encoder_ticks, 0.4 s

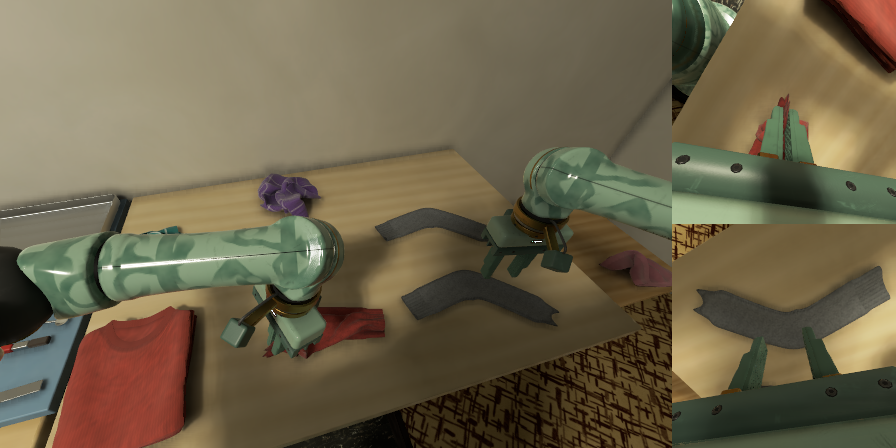R joints 42 78 -39 119 113 -108 82, 395 -395 881, 0 1 -100, 19 98 1, 42. L joints 86 7 -94 103 127 -132 78, 374 20 865, -2 29 -96, 93 37 9, 5. Torso joints 280. Base. Head -15 45. Camera 169 -21 1317, 68 -18 -71, -26 -97 0
2526,2933,1599,3400,3331,817,2977,42,3027,2123,981,3219,3494,548,2936,5,280,0,0,2048,1878,2561

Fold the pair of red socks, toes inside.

2527,2934,1600,3401,3332,816,2979,42,2960,2246,1016,3352,3398,594,2971,6,279,0,0,2048,1879,2561
